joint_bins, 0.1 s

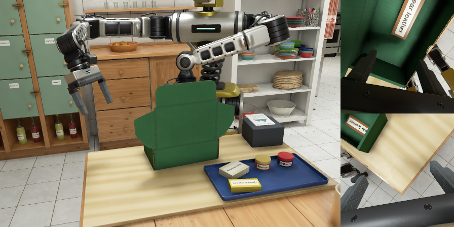R joints 96 57 -102 77 -64 72 -60, 527 -301 995, 10 39 -91, 97 -25 0, 110. L joints 94 7 -109 90 -89 73 35, 412 -28 911, 4 2 -100, -75 -66 -4, 71. Torso joints 441. Base. Camera 1350 137 1302, -91 -22 -36, -22 97 -3

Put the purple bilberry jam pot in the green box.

128 128 128 128 128 128 128 255 132 143 123 154 117 124 155 165 128 128 128 128
